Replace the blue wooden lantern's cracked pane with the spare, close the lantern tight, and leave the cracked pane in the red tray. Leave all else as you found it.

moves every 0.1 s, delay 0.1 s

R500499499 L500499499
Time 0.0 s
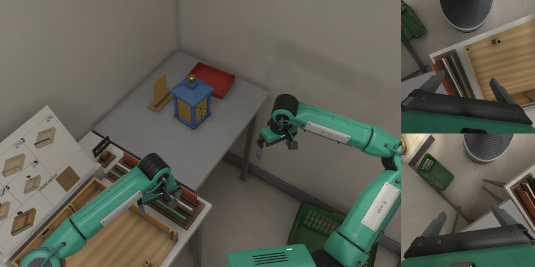C553 R566765434499600500410499456110e651726401 L470779388499600499410499456110e405736324

R500497499 L500498499
R500493499e498494501 L500494499e500495501
R500488498e499488501 L500488498e500489501
R500483498e499483501 L500483498e500484501
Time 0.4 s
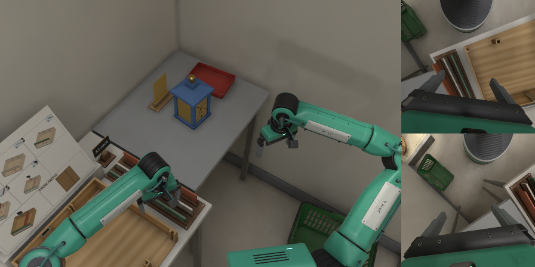C553 R566763434499600499410499456110e651725401 L470777389499600499410499456110e405735324

R500478498e498480501 L500479498e500482501
R499474499e497478501 L500474499e501479501
R499475499e497479501 L500475499e501479501
R500478499e498480501 L499478499e500481501
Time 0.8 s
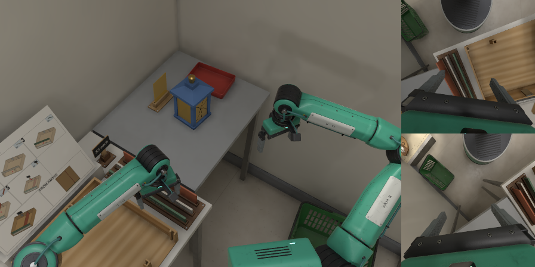C553 R566752434499600499410499456110e651714401 L470766388499600499410499456110e406724324

R500479499e499480501 L499479499e500481501
R500480499e499480502 L500480499e500481501
R500480498e499480502 L500480499e500481501
R500479498e499480501 L500479499e500481501
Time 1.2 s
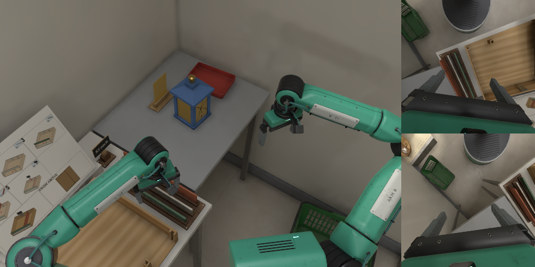C553 R566744434499600499410499456110e651707401 L470758388499600499410499456110e406717324

R500479499e498480501 L500479498e500481501
R500479499e498480501 L500479498e500481501
R500480499e498480501 L500480499e500481501
R500481498e499481502 L500482499e500482501
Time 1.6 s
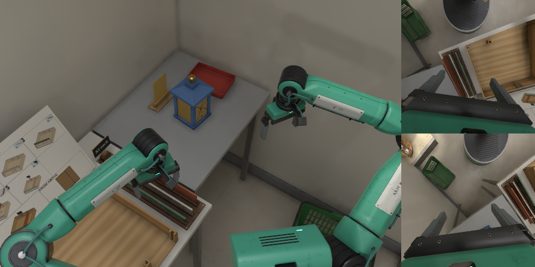C553 R566735434499600499410499456110e651699401 L470749388499600499410499456110e406709324

R500479498e498480502 L500479499e500481501
R500478499e498479501 L499478498e500481501
R500479499e498480501 L500480498e500481501
R499479498e498480502 L500480499e500481501
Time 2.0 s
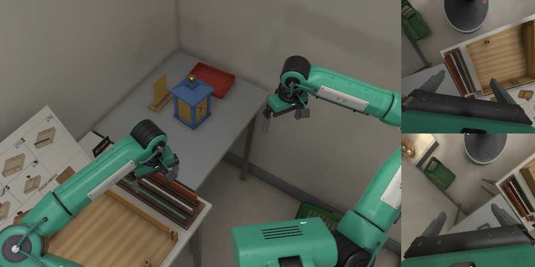C553 R566727434499600499410499456110e651690401 L470741388499600499410499456110e406700324

R499480498e498480502 L500480499e500481501
R500480499e498479501 L500479499e500481501
R500481499e499480501 L500481498e500482501
R500483498e499481502 L500484498e499483501
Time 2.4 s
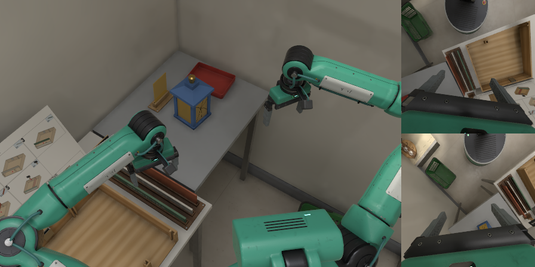C553 R566718434499600499410499456110e651681401 L470732389499600499410499456110e406691324

R500489498e499486502 L499490498e499488501
R500495499 L499495499
hold
hold
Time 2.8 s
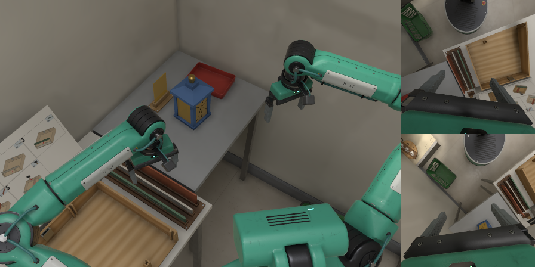C553 R566715434499600499410499456110e651676401 L470729388499600499410499456110e405686324

hold
hold
B501499502
B504497510
B510494522
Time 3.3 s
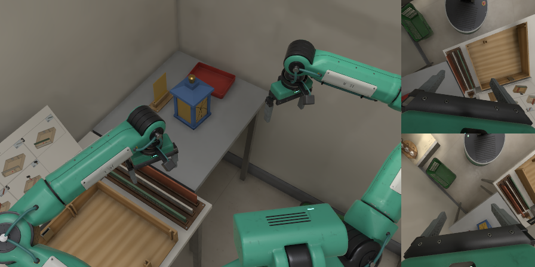C553 R566715434499600500410499456110e651676401 L470728388499600499410499456110e405686323

B515491535
B520488546
B525485555
B528483563
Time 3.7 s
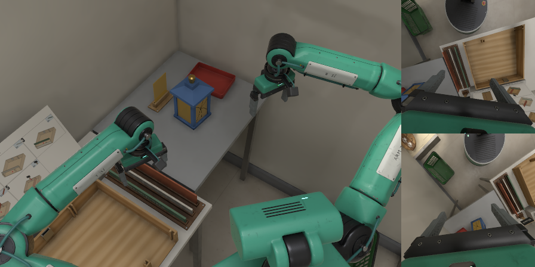C553 R552715442499600499415499447110e640676418 L461729387499600499415499447110e403686316

L501499498 B531481570
R500498497 B533480575
B534480577
B535481578
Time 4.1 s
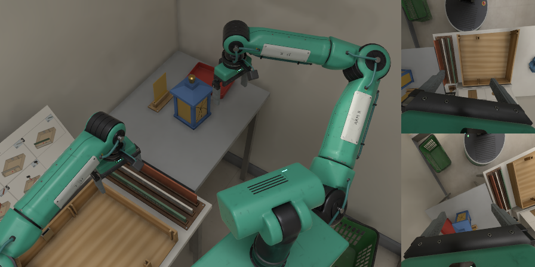C553 R522715455499600499427499431110e613676449 L444729383500600499428499431110e402686302

B534481575
B532481571
B529483565
B525485557
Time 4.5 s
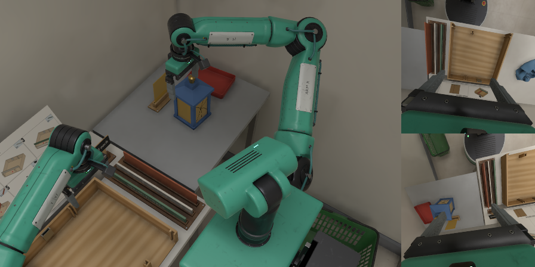C553 R485715462500600499445499417110e576676476 L426729374500600499445499416110e404686285

B520487548
B515490536
B511493525
B506497512
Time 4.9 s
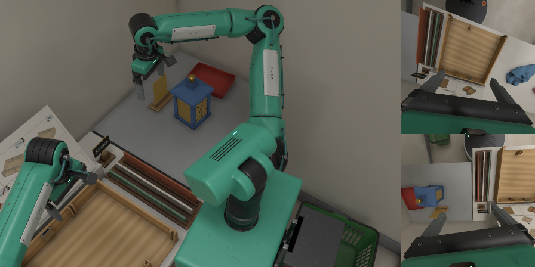C553 R462715461500600499458499409110e549676489 L416729366500600499458499409110e407686274

hold
hold
hold
hold
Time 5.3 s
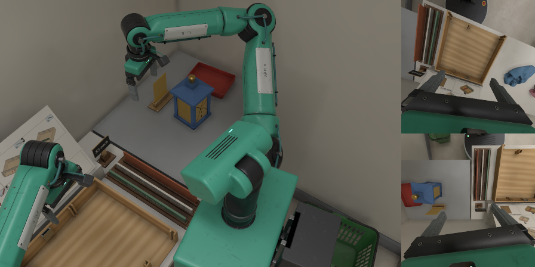C553 R459715461500600499460499409110e545676491 L415728364500600499460499408110e407686273

hold
R502501502500507500500
R504503505500516500496
R507506511500528500500
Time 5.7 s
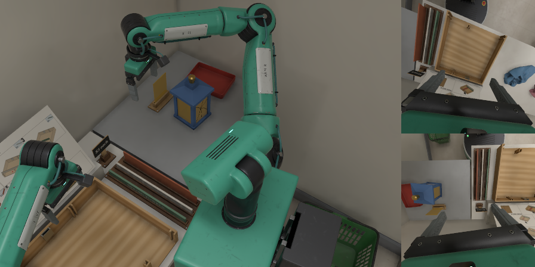C553 R459715461500600499456499410110e545676491 L415729364500600499460499408110e407686273

R510509516501540500496e509512507
R511511520501547501500e511514507
R511512521500550501497e511517508
R511512521500551500500e511517508
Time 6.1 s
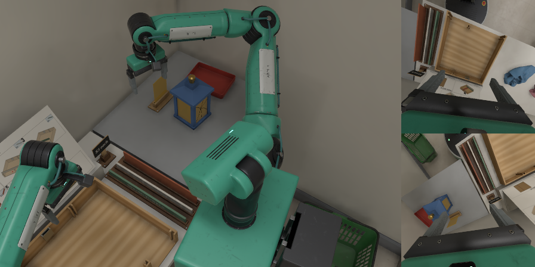C553 R462719468499600500415499447102e550680493 L415729364500600499460499408110e407686273

R511512520500551500496e510516507
R511512520501551500500
R512512520501552500497e510517506
R512512521501552500500e510518506
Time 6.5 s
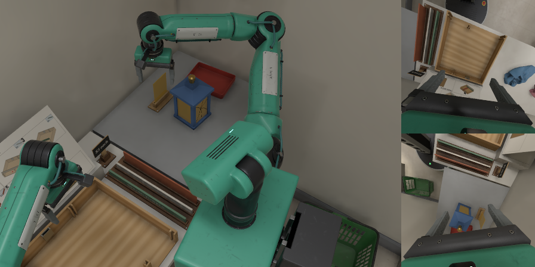C553 R467726479500600500405500530092e557690497 L415729364500600499460499408110e407686273

R511512521500551500496e510514504
R511512521500551501500e509515504
R511512520501551501497e509519505
R511512520501552500500e508514503
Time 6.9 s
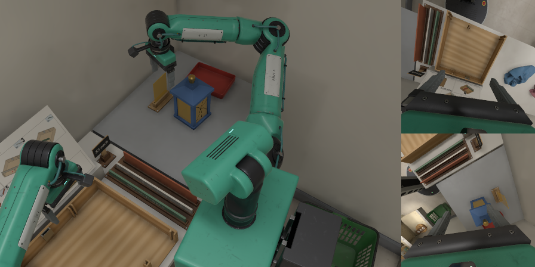C553 R470731488500600500445500583088e561695499 L415728364500600499460499408110e407686273

R511512521501552500496
R511511520501551500500e507515503
R511512520500551500497
R511512520500551500500
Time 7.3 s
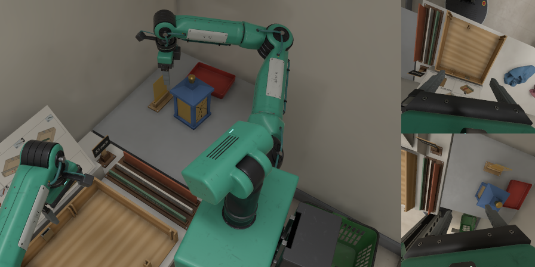C553 R475736498500600500519500598081e565702500 L415728364500600499460499408110e407686273

R511511520501552500497
R511511520501551500500
R511512520501551500496
R511512521501551500500
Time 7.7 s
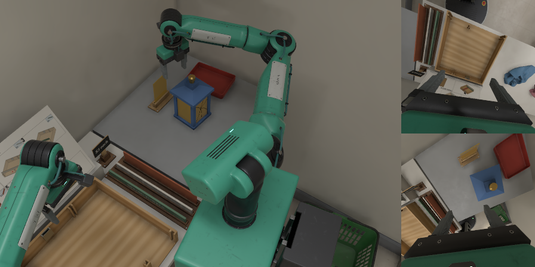C553 R479742507500600500582500557075e569709501 L415729364500600499460499408110e407686273

R511512521501551501497
R511512520501551501500
R511511520501551500496
R511511520500551500500
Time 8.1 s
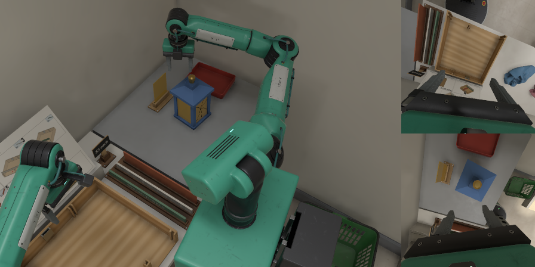C553 R483748517500600500598500482068e572714501 L415729364500600499460499408110e407686273

R511512520501551500497
R511511519501549500500
R510510517501544500500
R507507513501534500500
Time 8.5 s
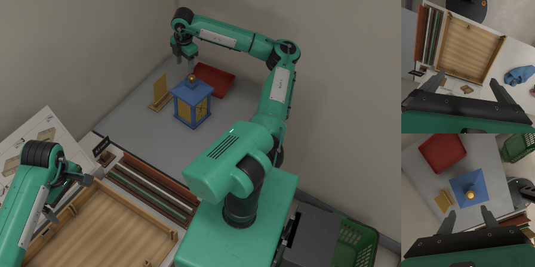C553 R488754526500600500559500419061e575718501 L415729364500600499460499408110e407686273

R505504507500521500500
R502501502500510500500
R501499500
hold
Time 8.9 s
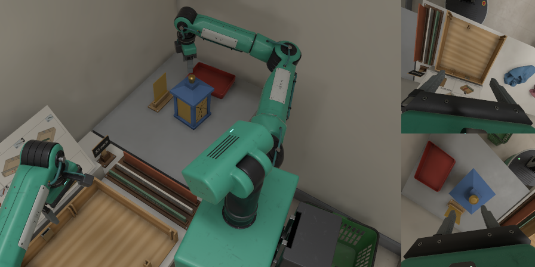C553 R490756531500600499527499404061e575719501 L415729364500600499460499408110e407686273

hold
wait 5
R501498497
R501497496
hold
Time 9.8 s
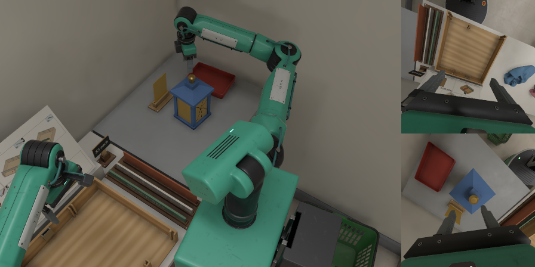C553 R490756531500600500527500404061e575719501 L415729364500600499460499408110e407686273

hold
R500499499
hold
R503501497500503500500
R505505494501506501497
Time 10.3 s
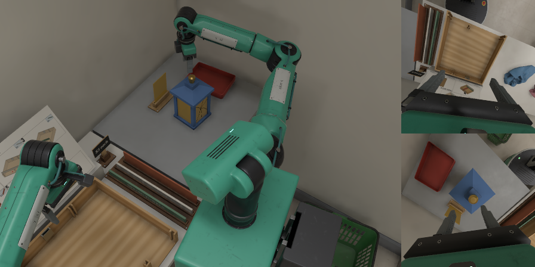C553 R489756530500600500527500404061e575719501 L415729364500600499460499408110e407686273

R508511491501510501500
R510517489500514500492
R508521492500511500500
R504524496500505500496
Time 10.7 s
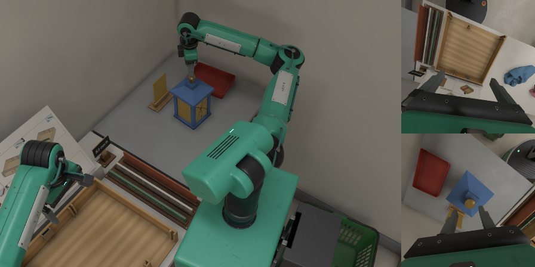C553 R492761528500600500512500401050e579723500 L415728364500600499460499408110e407686273

R502521497
R501515498
R501508499
hold
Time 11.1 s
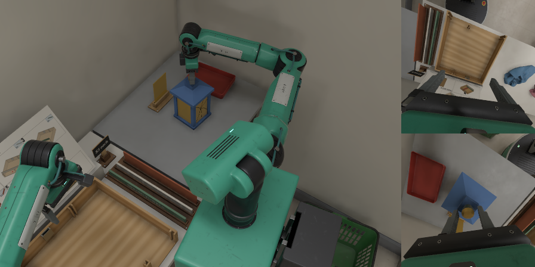C553 R493770527500600500508500400046e581726499 L415729364500600499460499408110e407686273

hold
R500498498500500500460
R500498498500500500460
R500499499500500500460
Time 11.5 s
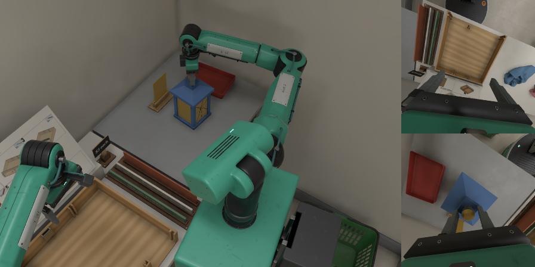C553 R493771527500600500508500400040e582726499 L415729364500600499460499408110e407686273

hold
hold
R501501499
R500504499500499500500
R500505499500486500500
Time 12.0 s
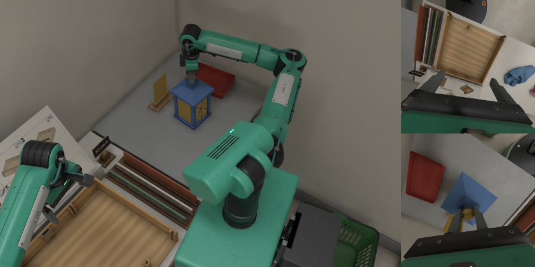C553 R493771527500600500508500400029e581726499 L415728364500600499460499408110e407686273

R500505499500469500500
R501505499500460500500
R501505499500459500500
R501505499500472500500
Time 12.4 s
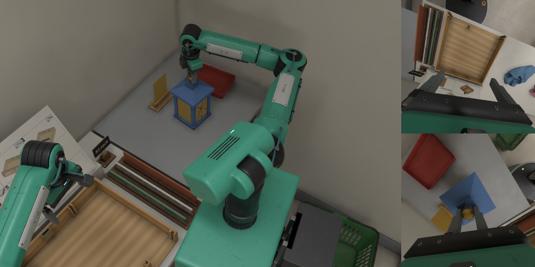C553 R493771527500600500551500414029e581726499 L415729364500600499460499408110e407686273

R500505499500489500500
hold
hold
R500505499500478499500
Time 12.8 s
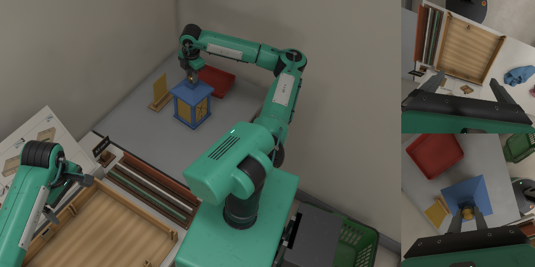C553 R493771527500600500565500424029e581726499 L415729364500600499460499408110e407686273

R501505499500456499500
R501505499499449499500
R501504499499447499500
R500504499499447499500
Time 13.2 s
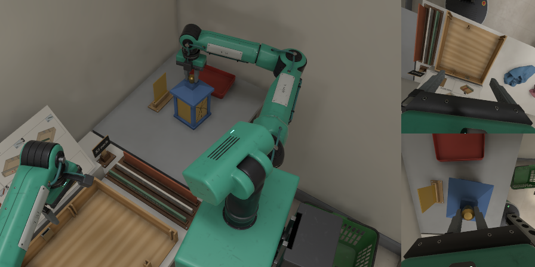C553 R493771527500600500597500474029e581726499 L415729364500600499460499408110e407686273

R500504499499448499500
R500504499499448499500
R500504499500447499500
R501504499500447499500
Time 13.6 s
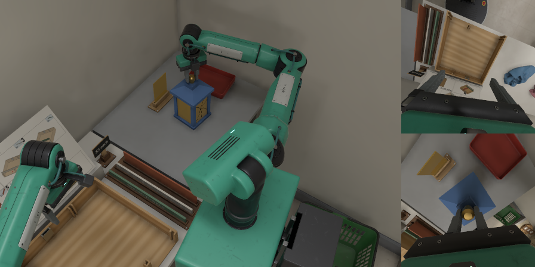C553 R493771527499600500587500550029e581726499 L415728364500600499460499408110e407686273

R501504499500447499500
R500503499500448499500
R500503499500447499500
R500503499500447499500
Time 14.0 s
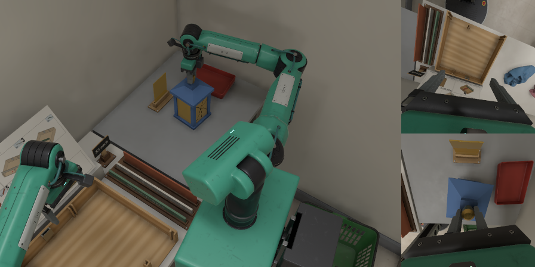C553 R493771527499600500527500596029e582726499 L415728364500600499460499408110e407686273

R500503499500447499500
R500503499500448499500
R500503499500447499500
R501503499500448499500
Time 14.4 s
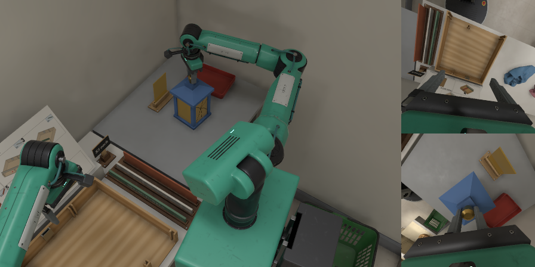C553 R493771527499600500450500587029e582726499 L415728364500600499460499408110e407686273

R501503499500448499500
R500502499500448499500
R500502499500447499500
R500502499500447499500
